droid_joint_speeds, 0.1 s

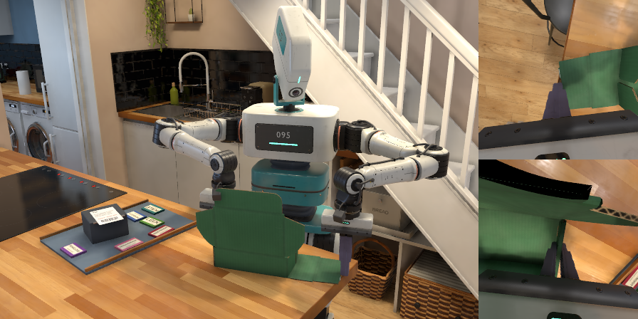R joints 100 22 -101 87 -82 86 -118, 492 -93 965, 1 -4 -100, 2 -100 4, 9. L joints 88 50 -89 96 89 -90 48, 484 261 942, 1 1 -100, 2 -100 -1, 0. Torso joints 381. Base. Camera 1602 373 1608, -90 -33 -30, -34 94 -2

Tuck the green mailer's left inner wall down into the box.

[0.00, 0.01, 0.00, 0.01, 0.00, 0.00, 0.00, 1.00, -0.25, 0.47, 0.35, -0.07, 0.55, 0.44, -0.56, 1.00, 0.000, 0.000, 0.000, 0.00]
